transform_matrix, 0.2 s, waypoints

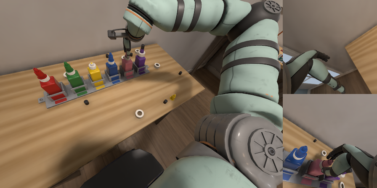R 559 -245 132, 0 0 -100, 94 -34 0, 28, tips 12 19 104, 18 59 105, 3 59 105. L 441 388 284, 0 1 -100, -95 -30 0, 81, tips 13 10 103, 18 -89 104, 3 -90 105. Base. Camera 216 -46 406, 38 -41 -83, -53 -83 17
right matrix: 0.338 0.941 0.000 0.559 0.941 -0.338 -0.002 -0.245 -0.001 0.001 -1.000 0.132; gripper: 0.028; thumb: 0.012 0.019 0.104; index: 0.018 0.059 0.105; middle: 0.003 0.059 0.105
left matrix: 0.298 -0.955 -0.001 0.441 -0.955 -0.298 0.005 0.388 -0.005 -0.001 -1.000 0.284; gripper: 0.081; thumb: 0.013 0.010 0.103; index: 0.018 -0.089 0.104; middle: 0.003 -0.090 0.105
base: 0.000 0.000 0.000

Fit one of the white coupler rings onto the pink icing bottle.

right matrix: 0.351 0.936 0.001 0.554 0.936 -0.351 -0.003 -0.285 -0.002 0.002 -1.000 0.174; gripper: 0.049; thumb: 0.013 0.008 0.104; index: 0.018 0.070 0.105; middle: 0.003 0.070 0.105
left matrix: 0.293 -0.956 -0.001 0.441 -0.956 -0.293 0.002 0.388 -0.002 0.000 -1.000 0.284
